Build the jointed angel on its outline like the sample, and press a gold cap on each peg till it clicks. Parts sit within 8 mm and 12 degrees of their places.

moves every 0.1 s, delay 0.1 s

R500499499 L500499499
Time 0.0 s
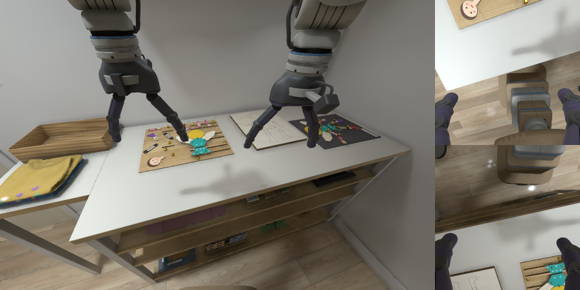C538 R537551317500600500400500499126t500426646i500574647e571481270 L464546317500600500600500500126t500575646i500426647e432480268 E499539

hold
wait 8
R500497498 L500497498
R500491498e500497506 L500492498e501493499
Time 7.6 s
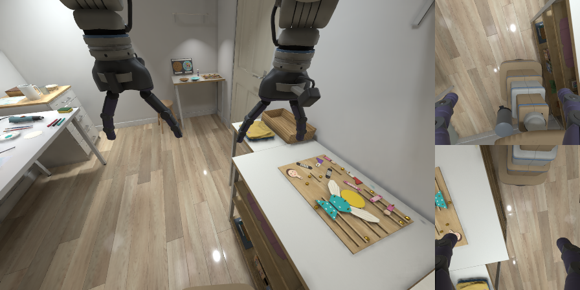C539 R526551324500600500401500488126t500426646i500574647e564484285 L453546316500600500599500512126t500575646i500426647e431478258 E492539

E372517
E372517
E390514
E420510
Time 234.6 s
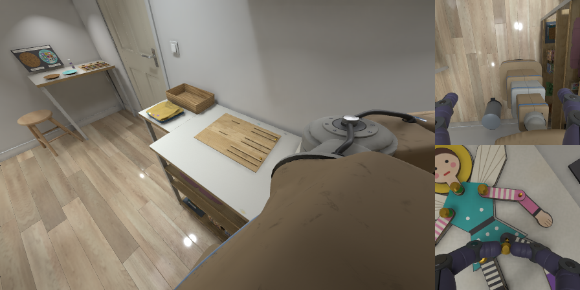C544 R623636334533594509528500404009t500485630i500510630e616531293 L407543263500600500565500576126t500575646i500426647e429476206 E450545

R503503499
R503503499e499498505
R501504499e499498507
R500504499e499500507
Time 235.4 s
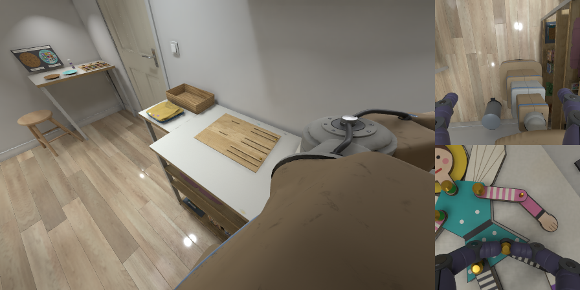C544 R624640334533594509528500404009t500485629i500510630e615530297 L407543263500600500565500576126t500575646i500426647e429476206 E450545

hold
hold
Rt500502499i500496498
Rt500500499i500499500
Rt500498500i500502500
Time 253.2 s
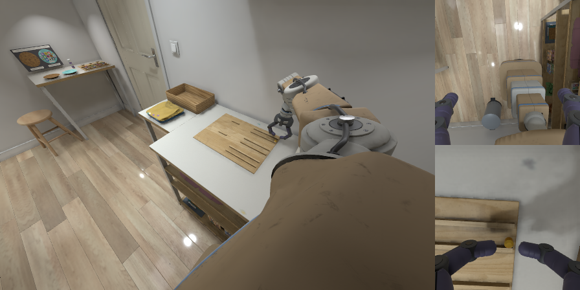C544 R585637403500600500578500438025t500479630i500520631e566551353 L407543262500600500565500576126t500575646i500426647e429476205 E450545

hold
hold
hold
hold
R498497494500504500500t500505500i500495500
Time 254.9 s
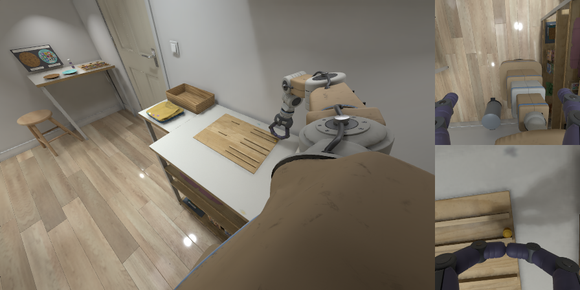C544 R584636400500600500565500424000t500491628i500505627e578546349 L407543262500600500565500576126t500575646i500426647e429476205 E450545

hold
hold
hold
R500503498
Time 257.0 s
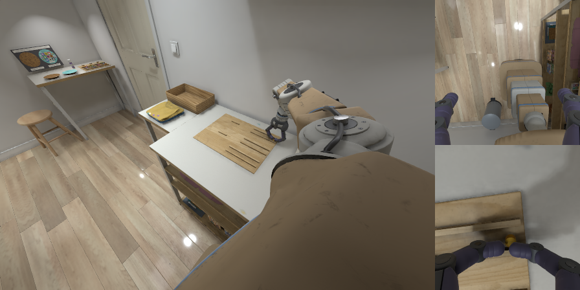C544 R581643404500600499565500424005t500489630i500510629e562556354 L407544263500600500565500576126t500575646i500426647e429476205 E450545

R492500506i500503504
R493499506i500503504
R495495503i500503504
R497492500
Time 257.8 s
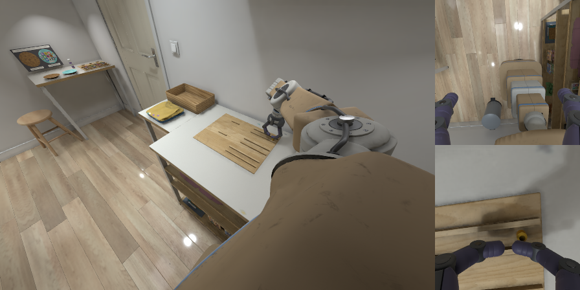C544 R578640407500600500565500424007t500489630i500512633e558556354 L407543262500600500565500576126t500575646i500426647e429476205 E450545

R500497497t500495500i500504499
R500492497t500491500i500509500
R500486497500499500500i500508500
R505487493500496500500
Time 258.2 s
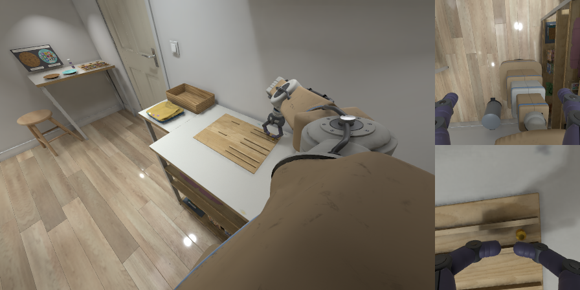C544 R578639407500600500565500424017t500482630i500516631e558555354 L407543262500600500565500576126t500575646i500426647e429476205 E450545

R509491490500492500500
R510496491501489500500
R507501493501488499500e504502499
R503501494500492499500e500503500
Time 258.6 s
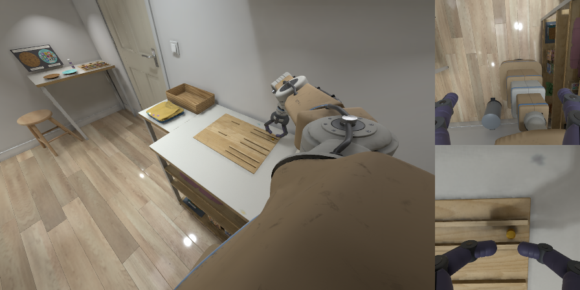C544 R582637405500600500576500435024t500479630i500520631e561553354 L407543262500600500565500576126t500575646i500426647e429476205 E450545

Re498502500
hold
hold
R500503496
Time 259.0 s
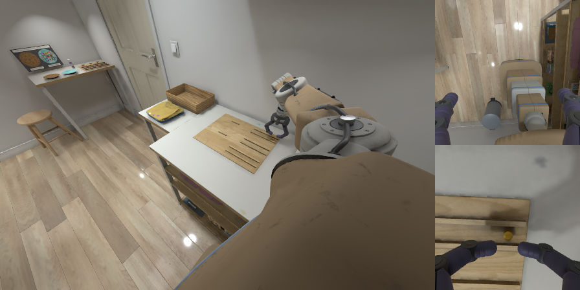C544 R582637405500600500578500437024t500479630i500520631e561553354 L407543262500600500565500576126t500575646i500426647e429476205 E450545

R500508496
R499512497500501501500
R500514497
R500512497
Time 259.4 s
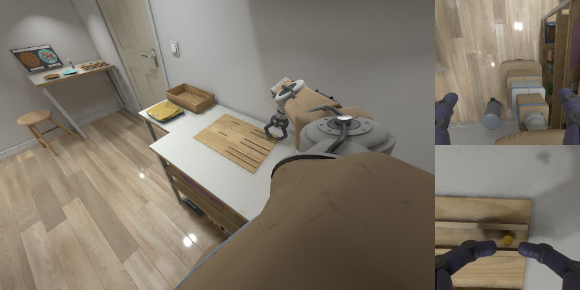C544 R582643404500600499577500436024t500479630i500520631e561556354 L407543262500600500565500576126t500575646i500426647e429476205 E450545

R500507498501500500500
R500503498
hold
hold
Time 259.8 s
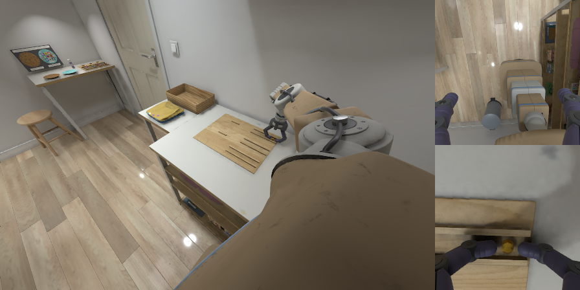C544 R582645405500600500577500436024t500480630i500520630e562558353 L407543262500600500565500576126t500575646i500426647e429476205 E450545

hold
Rt500506500i500495500
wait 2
Rt500503500i500495500
Ri500495500
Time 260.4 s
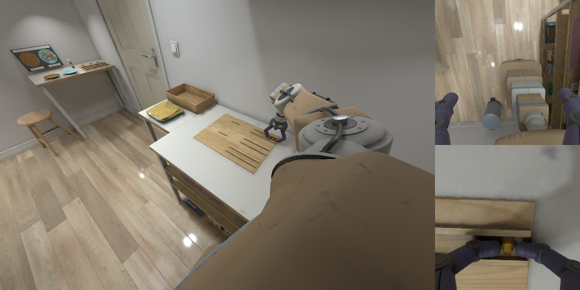C544 R582645405500600500577500436014t500485630i500516630e562558353 L407543262500600500565500576126t500575646i500426647e429476205 E450545

Rt500502500
Rt500499500i500499500
Rt500505496i500490494
Rt500512492i500481487
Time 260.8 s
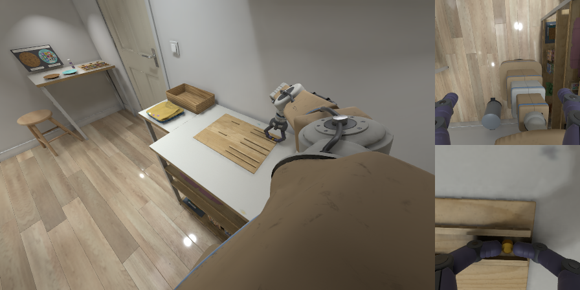C544 R582645405500600500577500436012t500485630i500513630e562558353 L407543262500600500565500576126t500575646i500426647e429476205 E450545

Rt500516489i500476482
Ri500478484
Rt500515491i500476484
Rt500514492i500477485
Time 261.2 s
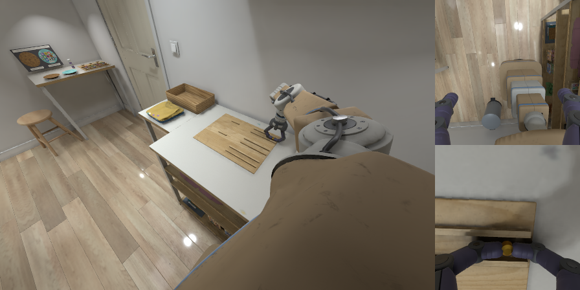C544 R582645405500600500577500436006t500488627i500511628e562558353 L407543262500600500565500576126t500575646i500426647e429476205 E450545

hold
Rt500514492
R500493497t500513493i500478486
R500484497t500512494i500479487
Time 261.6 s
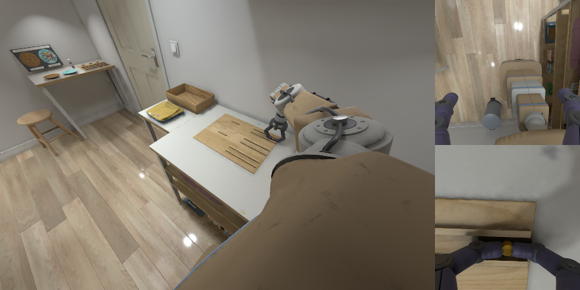C544 R582645405500600500577500436006t500488628i500511629e562557353 L407543262500600500565500576126t500575646i500426647e429476205 E450545

R503477492500502500500i500480487
R509476484500505500500t500512494i500481488e532476495
R517480475499507500500t500511494i500482489e558470482
R526483467500510500500
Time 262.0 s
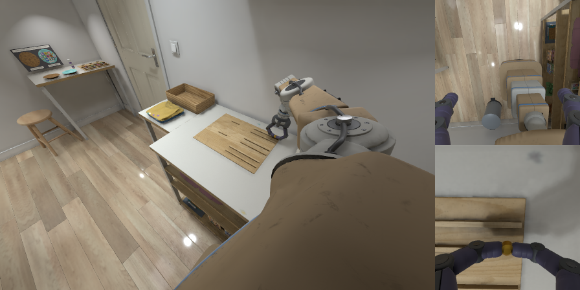C544 R585637401500600500574500432007t500488629i500511629e577547349 L407543262500600500565500576126t500575646i500426647e430476204 E450545

R530492460500513500500t500510494i500483490
R531495459500515500500e541475468
R533497457500518500500e534477469
R534497456500520501500i500484490e529480468
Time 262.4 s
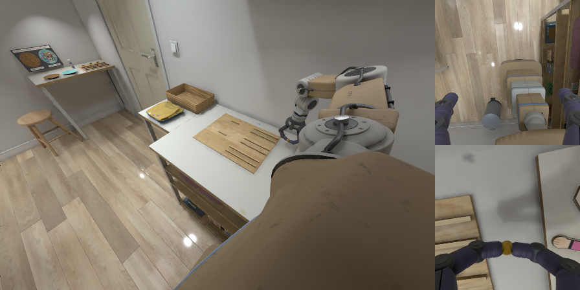C544 R598634386501600501558500419007t500488629i500511629e596536335 L407543262500600500565500576126t500575646i500426647e429476205 E450545

R534499455500521502500t500510495e525486469
R535499456499521501500e521489470
R535499457499522500500e519492469
R535499457499522500500e517495469
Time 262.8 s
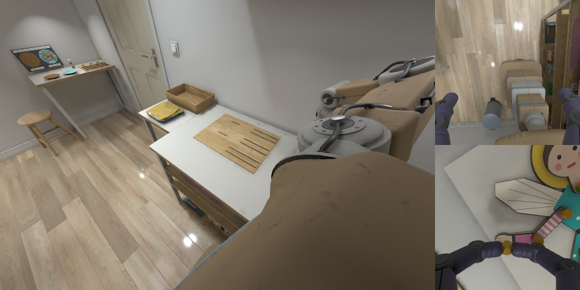C544 R613634367500600500530500405007t500487629i500511629e607530320 L407543262500600500565500576126t500575646i500426647e429476205 E450545

R535498457500521500500e515496469
R535498457500520500500e513497469
R535498457500519500500e511499470
R533499459500517500500e509502473
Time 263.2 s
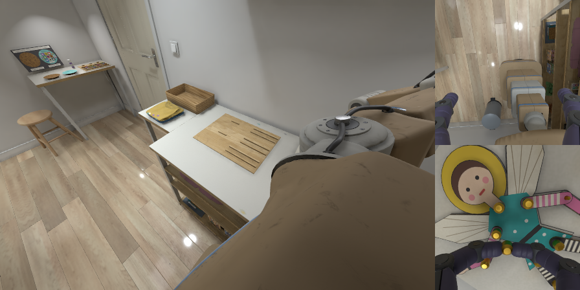C544 R628634349500600500499500400007t500487629i500511629e613529306 L407543263500600500565500576126t500575646i500426647e429476206 E450545

R531501463500515500500e507505478
R522505474500511500500
R513507483499508500500
R505504492
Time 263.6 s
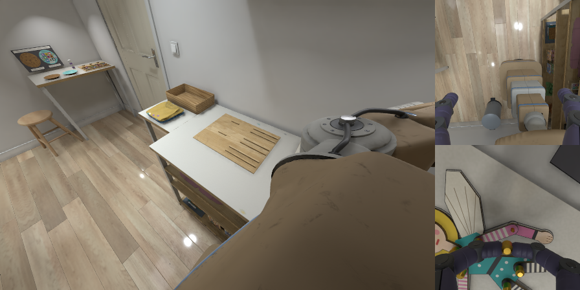C544 R639636336500600500479500402007t500487629i500511629e615531299 L407543263500600500565500576126t500575646i500426647e429476206 E450545

hold
hold
R500498499
hold
R500499499
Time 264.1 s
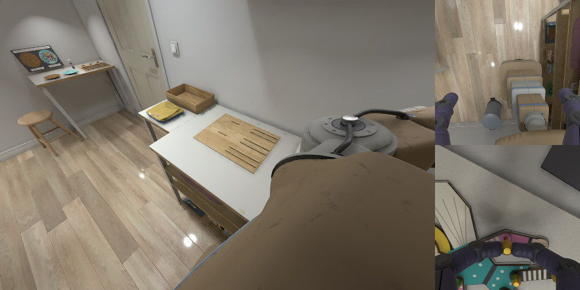C544 R640637335500600499477499403007t500487629i500511629e615531299 L407543263500600500565500576126t500575646i500426647e429476206 E450545

R500501500501500500500
R500503500
R500504499
R499504499
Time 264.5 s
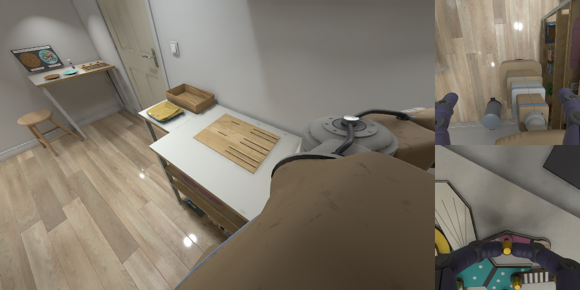C544 R640639335500600500477500403007t500487629i500511629e615533299 L407543263500600500565500576126t500575646i500426647e429476206 E450545

R500504500
R500504499
R500503499
hold
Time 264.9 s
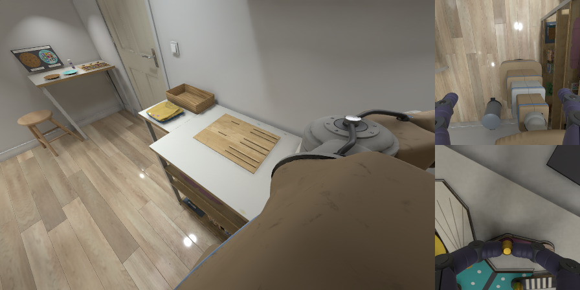C544 R640641335500600500477500403007t500487629i500511629e615534300 L407543263500600500565500576126t500575646i500426647e429476206 E450545

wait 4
R499499499
R499499500
hold
R500499499
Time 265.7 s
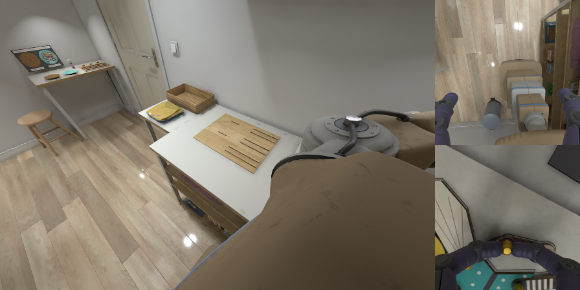C544 R640641335500600500477500403007t500487629i500511629e615535300 L407543263500600500565500576126t500575646i500426647e429476206 E450545

hold
Rt500507496i500488494
Rt500503499i500495498
Rt500499500i500501500
Rt500497500i500503500
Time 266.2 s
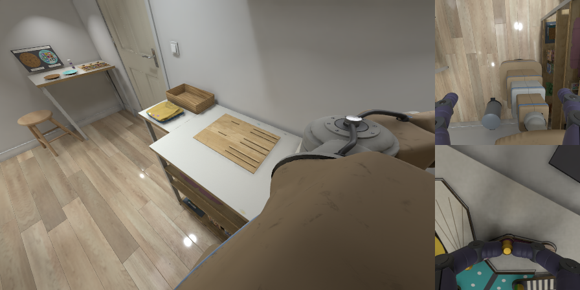C544 R640641335500600500477500403008t500487629i500512630e615535300 L407543263500600500565500576126t500575646i500426647e429476206 E450545

Rt500495500i500504499
Rt500493500i500507500
hold
Rt500498501
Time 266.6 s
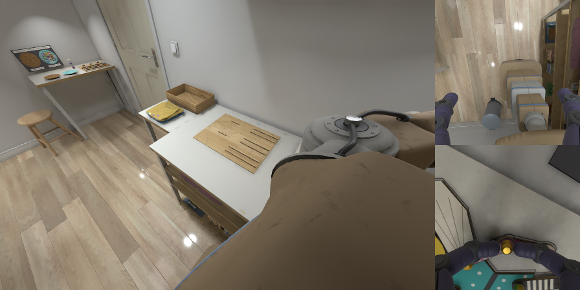C544 R640641335500600500477500403020t500480629i500517630e615535300 L407543263500600500565500576126t500575646i500426647e429476206 E450545

hold
hold
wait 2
R500489499
R500481499t500499500
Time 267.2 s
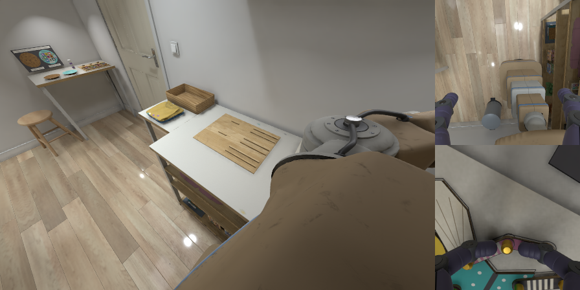C544 R640641335500600500477500403024t500480630i500520630e615533300 L407543263500600500565500576126t500575646i500426647e429476206 E450545

R500485498
hold
hold
hold
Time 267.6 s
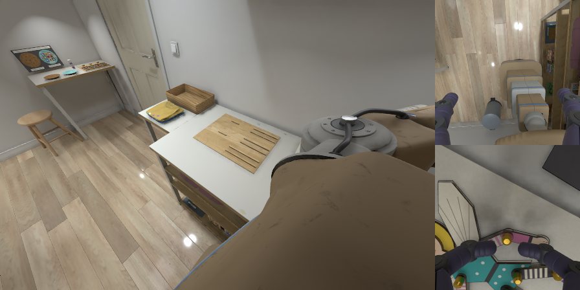C544 R640636335500600500477500403024t500479630i500520630e615531299 L407544263500600500565500576126t500575646i500426647e429476206 E450545

hold
R499497498t500505500i500496500
R498495498
Rt500505500i500496500
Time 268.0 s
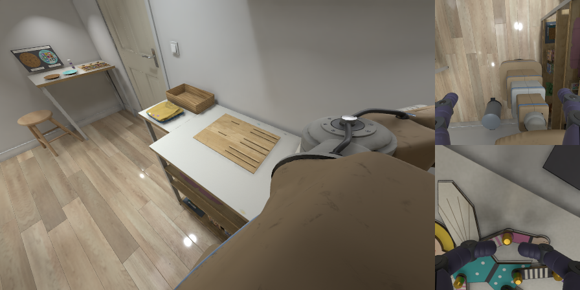C544 R640636335500600500477500403023t500480630i500519630e615531299 L407543263500600500565500576126t500575646i500426647e429476206 E450545

Rt500503500i500496500
Rt500502500i500496500
Rt500503500i500496500
Rt500503500i500496500
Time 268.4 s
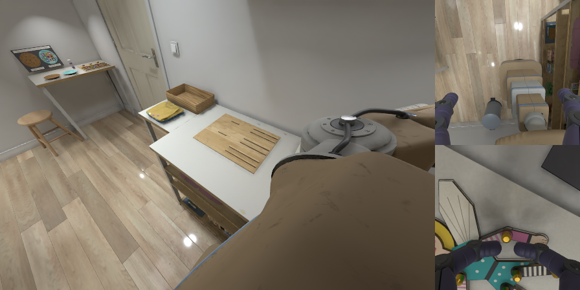C544 R640635335500600500477500403012t500485630i500514630e615530298 L407543263500600500565500576126t500575646i500426647e429476206 E450545

Rt500504500i500496500
Rt500504500i500496501
Rt500504500i500496501
Rt500504500i500495500
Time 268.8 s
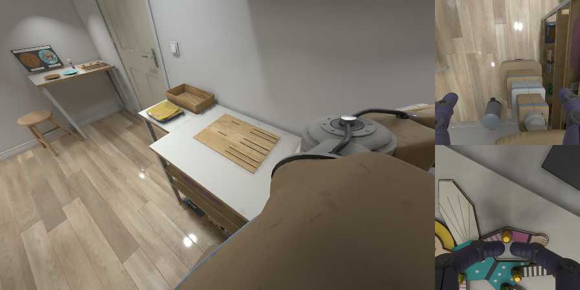C544 R640635335500600500477500403003t500490630i500509631e615530299 L407543263500600500565500576126t500575646i500426647e429476206 E450545

R500499499t500504500i500495500
R501504499t500500499i500499499
R501508500t500504497i500492495
R500509500t500502498i500496497
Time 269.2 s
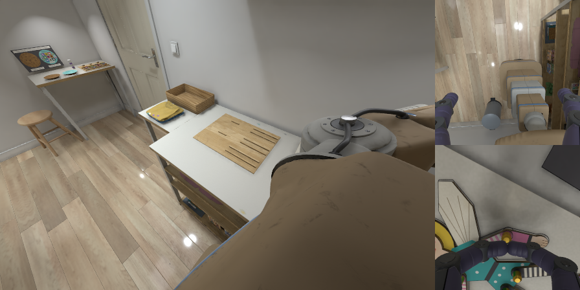C544 R640637335500600500477500403000t500492630i500507631e615532299 L407543263500600500565500576126t500575646i500426647e429476206 E450545

R500507499t500502499
R500506499t500504498i500493497
R500508499t500510494i500483490
Rt500516490i500476482
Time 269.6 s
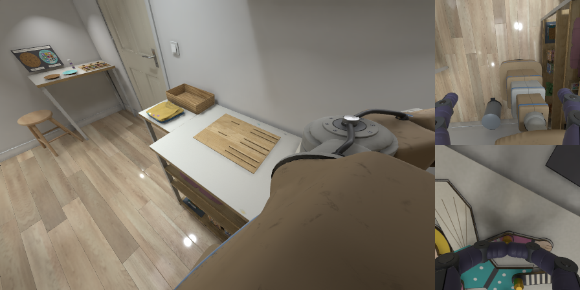C544 R640639336500600500477500403000t500493628i500506628e615533301 L407544263500600500565500576126t500575646i500426647e429476206 E450545

Rt500516490i500475482
Ri500476484
Rt500515491
hold
hold
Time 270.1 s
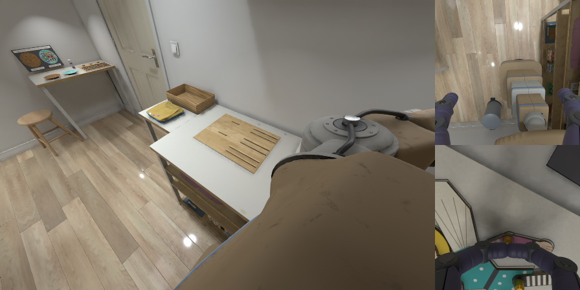C544 R641639336500600500477500403000t500494627i500505627e615534301 L407544263500600500565500576126t500575646i500426647e430476207 E450545

R500499499
R499492500
R498490506i500476482
R496490513t500515489i500476481
R494494521
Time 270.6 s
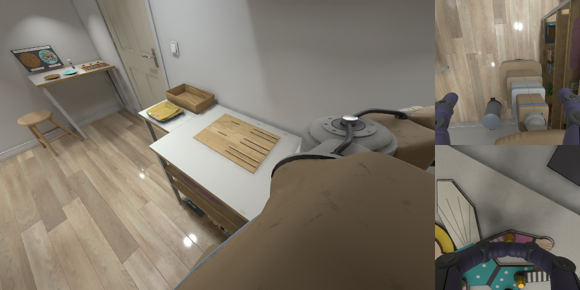C544 R639637338500600500477500403000t500494629i500504629e614531302 L407543263500600500565500576126t500575646i500426647e429476206 E450545

R492498525
R494501521
R496504514
R498506506
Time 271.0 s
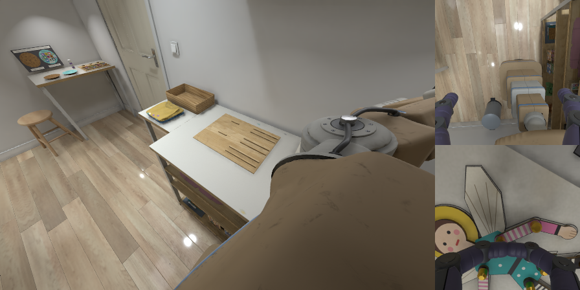C544 R637637347500600500477500403000t500494629i500504629e612534309 L407543263500600500565500576126t500575646i500426647e429476206 E450545

R499506500t500512491i500480485
R500506498t500508494i500486490
R500508498t500513490i500479483
Rt500515490i500477482
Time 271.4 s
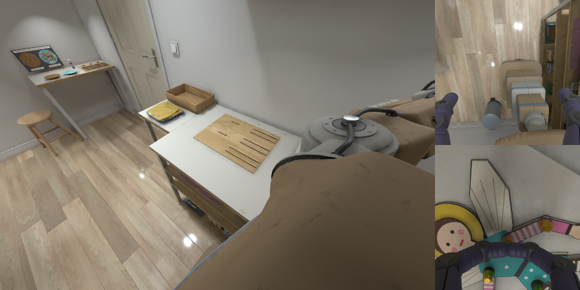C544 R637639349500600500477500403000t500494627i500504628e612535311 L407544263500600500565500576126t500575646i500426647e429476206 E450545

R500506499
Ri500477484
Ri500476484
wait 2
R500499499
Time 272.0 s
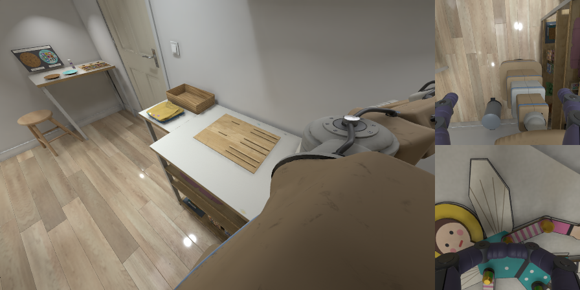C544 R638639349500600500477500403000t500494627i500505627e612535312 L407544263500600500565500576126t500575646i500426647e430476206 E450545

R499492500
R497490509t500516490i500476482e499499503
R495491517t500516489i500476481
R494497519
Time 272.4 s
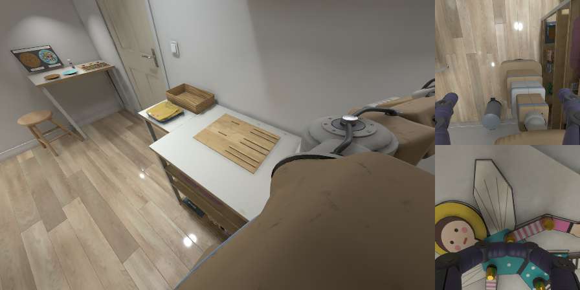C544 R636637352500600500477500403000t500494629i500504629e611535313 L407543263500600500565500576126t500575646i500426647e428476206 E450545

R494503516t500516488
R497506509
R500506502
R500506498t500514489i500478482
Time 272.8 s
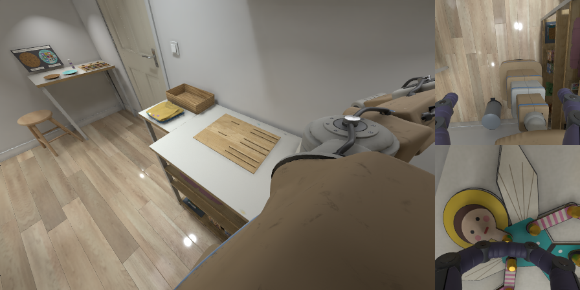C544 R635638357500600500477500403000t500494629i500504629e609537318 L407544263500600500565500576126t500575646i500426647e429476205 E450545

R500508498t500515489i500476481
R500508499t500516489
hold
hold
